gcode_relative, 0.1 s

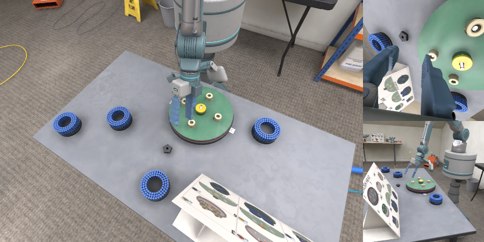R 563 230 105, 38 17 -91, -90 27 -33, 55. Base. Camera 871 437 694, -41 -31 -86, -54 84 -5

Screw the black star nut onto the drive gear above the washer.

G91 G1 X10.4 Y-3.4 Z-3.6 A-3.3 B1.6 C6.4 S55.1
